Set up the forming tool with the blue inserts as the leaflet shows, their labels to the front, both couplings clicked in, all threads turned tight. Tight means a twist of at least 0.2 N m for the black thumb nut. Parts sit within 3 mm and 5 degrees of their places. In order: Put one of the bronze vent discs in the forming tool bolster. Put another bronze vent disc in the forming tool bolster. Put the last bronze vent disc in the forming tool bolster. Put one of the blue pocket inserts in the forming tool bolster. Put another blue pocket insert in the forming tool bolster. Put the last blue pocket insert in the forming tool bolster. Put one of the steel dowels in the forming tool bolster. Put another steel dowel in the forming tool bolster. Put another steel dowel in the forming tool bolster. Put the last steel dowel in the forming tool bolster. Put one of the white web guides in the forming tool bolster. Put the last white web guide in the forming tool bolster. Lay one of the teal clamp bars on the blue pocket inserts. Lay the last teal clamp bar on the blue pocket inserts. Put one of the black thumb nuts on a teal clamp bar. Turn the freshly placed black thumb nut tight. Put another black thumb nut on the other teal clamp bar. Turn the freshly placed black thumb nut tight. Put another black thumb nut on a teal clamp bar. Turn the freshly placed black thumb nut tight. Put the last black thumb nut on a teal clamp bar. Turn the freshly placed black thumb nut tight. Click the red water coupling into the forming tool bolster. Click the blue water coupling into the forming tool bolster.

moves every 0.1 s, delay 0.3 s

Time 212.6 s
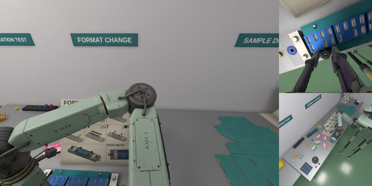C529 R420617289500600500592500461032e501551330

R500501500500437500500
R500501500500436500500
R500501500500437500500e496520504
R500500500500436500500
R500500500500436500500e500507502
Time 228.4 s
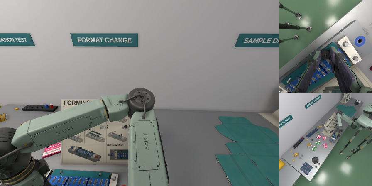C529 R420617289500600500433500574024e500556331

R500499501500563500500e500497499
R500499501500563500500e500501500
R500499501500562500500e500499500
R500499501500560500500e500503501
R500499501500553500500e500505502
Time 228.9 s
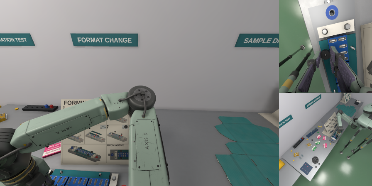C529 R420617289500600500526500596024e501553330

R500499501500540500500
R500499501500524500500
hold
hold
hold
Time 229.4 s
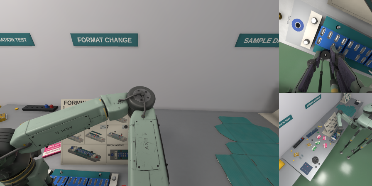C529 R420617288500600500595500532024e500554330

R501499501500501500510
R501499501500501500509
hold
hold
hold
hold
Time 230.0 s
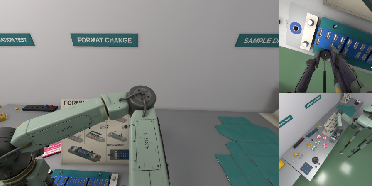C529 R420617289500600500596500528030e501553330

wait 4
R499492499500494500506
R499484499500486500500
R499483499500475500500
R500488500500465500500
R500492499500459500500e495516505
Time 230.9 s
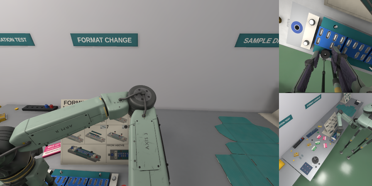C529 R420615289500600500594500533034e501553330

R500493498500458500500
R499494497500457500500
R499494497500458500500
R499495496500457500500
R499495496500458500500e494503500
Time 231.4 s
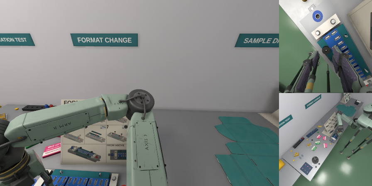C529 R420610288500600500556500583039e499558331

R499496495500458500500e495496498
R498496494500458500500
R498497492500458500500e493501500
R498499492500461500500e495494498
R499499494500474500500e497491497
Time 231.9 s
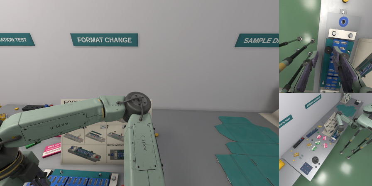C529 R420607286500600500492500600039e496560332

Re499497499
hold
hold
R500500500 B500501500
B499503500
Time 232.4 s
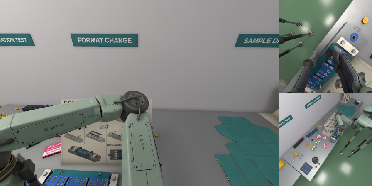C529 R419606283500600500443500582039e494559332

B499505499
B499508499
B498511499
B497514499
B496517498
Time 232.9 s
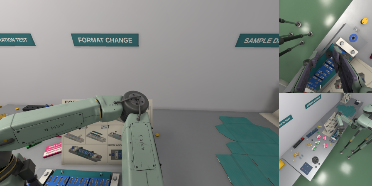C529 R419606283500600500443500582039e494559332

B496519498
B496522497
B496524497
B495526497
B494529497
